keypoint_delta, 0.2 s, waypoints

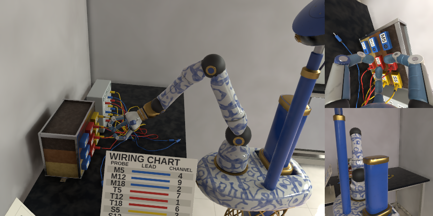R -177 775 1079, -84 47 -27, -50 -46 74, 26, tips 0 -21 133, 18 10 132, -18 10 133. Base. Camera 990, 4 50 86, 100 -7 0

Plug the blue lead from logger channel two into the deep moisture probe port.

R507519503541519467523522452t500499500i500500500m500500500 B500500500
